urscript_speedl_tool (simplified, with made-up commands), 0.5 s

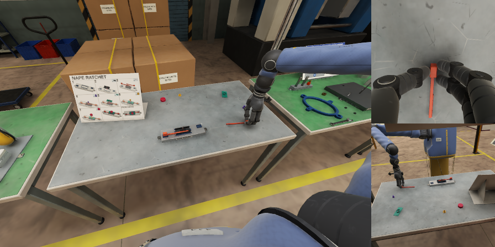R 386 591 604, 0 100 -3, 8 -3 -100, 11, tips 0 -17 177, 15 16 178, -15 16 178. Base. Camera 620, 0 72 70, 100 0 0

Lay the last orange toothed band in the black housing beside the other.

speedl(in_tool([0.000, 0.000, 0.000, 0.00, 0.00, 0.00]), a=5)
rq_move(255)
set_thumb([0.000, 0.024, -0.011])
set_index([0.000, -0.016, -0.007])
set_middle([0.000, -0.016, -0.007])
set_base([0.000, 0.000, 0.000])
